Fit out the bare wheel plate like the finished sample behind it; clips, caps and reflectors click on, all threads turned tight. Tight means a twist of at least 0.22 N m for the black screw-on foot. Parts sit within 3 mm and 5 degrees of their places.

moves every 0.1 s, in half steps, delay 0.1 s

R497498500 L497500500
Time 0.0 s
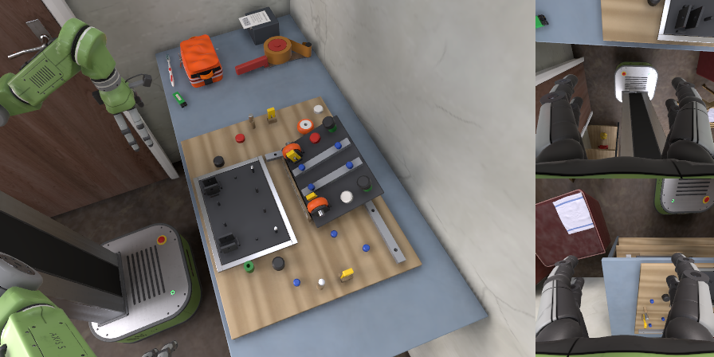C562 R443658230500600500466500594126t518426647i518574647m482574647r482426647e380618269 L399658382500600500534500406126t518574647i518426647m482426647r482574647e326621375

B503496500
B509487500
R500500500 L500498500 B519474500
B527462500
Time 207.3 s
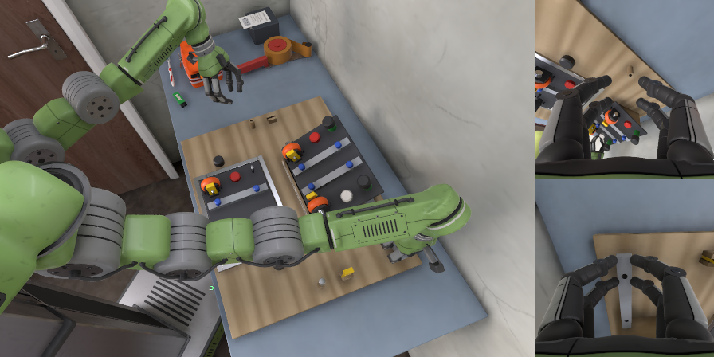C562 R567700301500600500405500468016t518483645i518515645m482516645r482484645e490641293 L457672418526595484552500585037t518526646i518474647m482474647r482526647e384628378

R496520498t500518492i500474487m500474487r500527486
R497516500t500519491i500473486m500473486r500529485
R497514500t500515494i500478490m500479490r500523490
Rt500505498i500492497m500492497r500508497
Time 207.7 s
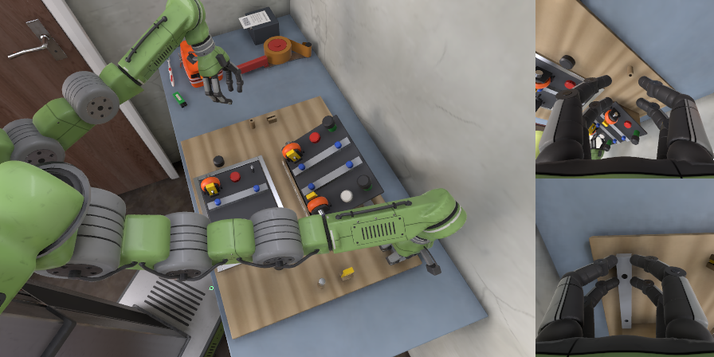C562 R567705301500600500405500468016t518483645i518515645m482516645r482484645e490643293 L457672418526595484552500585037t518526646i518474647m482474647r482526647e384628378

Rt500499500i500501500m500501500r500499500
Rt500499500i500501500m500501500r500499500
Rt500499500i500501500m500501500r500499500
Rt500499500
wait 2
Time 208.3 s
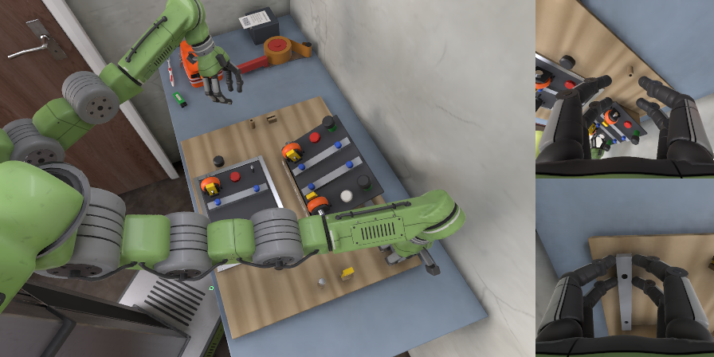C562 R567705301500600500405500468021t518480645i518518645m482518645r482481645e490643293 L457672418526595484552500585037t518526646i518474647m482474647r482526647e384628378

R496502498
R496504498t500500501i500500501m500500501r500500501
R496504498t500502501i500498501m500498501r500499501
Rt500503501m500498501r500498501
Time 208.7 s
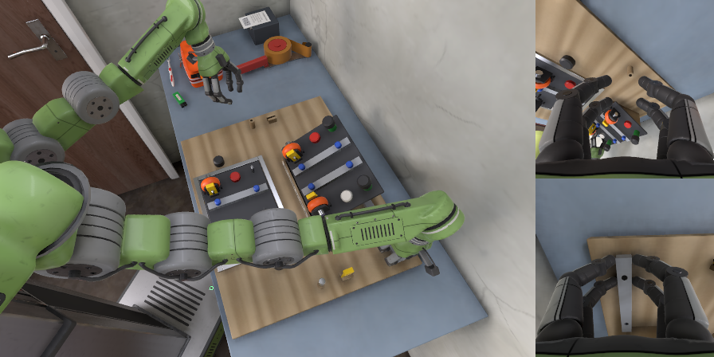C562 R567706301500600500405500468022t518480646i518518646m482518646r482481646e490643293 L457672418526595484552500585037t518526646i518474647m482474647r482526647e384628378

Rt500504501i500496501m500497501
Rt500501500i500499500m500499500r500500501
R496500498t500513494i500482492m500483492r500518493
Rt500525487i500466480m500467481r500535482
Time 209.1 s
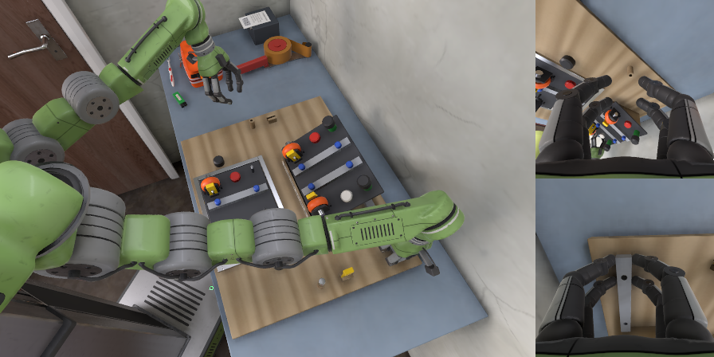C562 R567706301500600500405500468019t518481647i518517647m482517647r482480647e490644293 L457672418526595484552500585037t518526646i518474647m482474647r482526647e384628378

Rt500532481i500458471m500458472r500543473
Rr500541474
Rr500540475
Rt500530483
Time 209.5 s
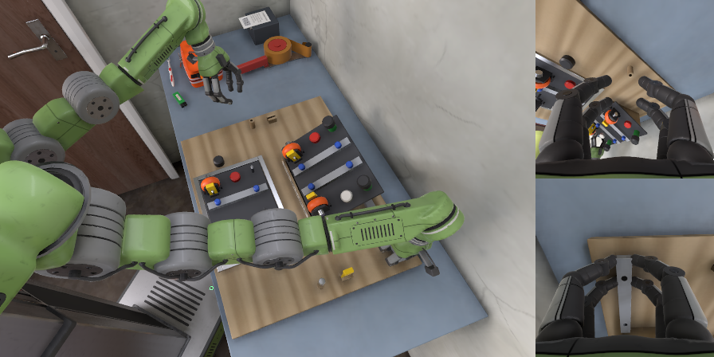C562 R567706301500600500405500468015t518484645i518515645m482515645r482483645e490644293 L457672418526595484552500585037t518526646i518474647m482474647r482526647e384628378

hold
hold
R497488500
R497476500
R497464500
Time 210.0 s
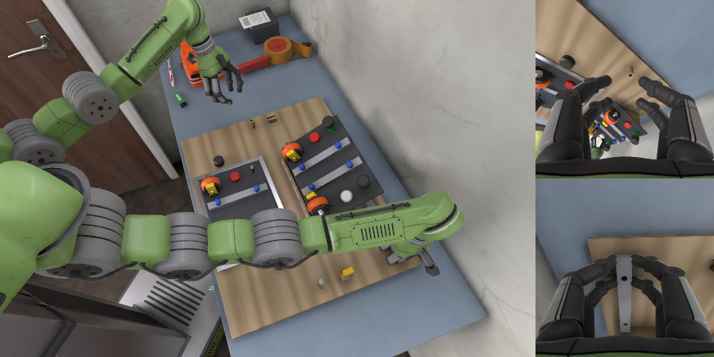C562 R567705301500600500405500468015t518484645i518515645m482515645r482483645e490643293 L457672418526595484552500585037t518526646i518474647m482474647r482526647e384628378

R496460498
R496470498
hold
hold
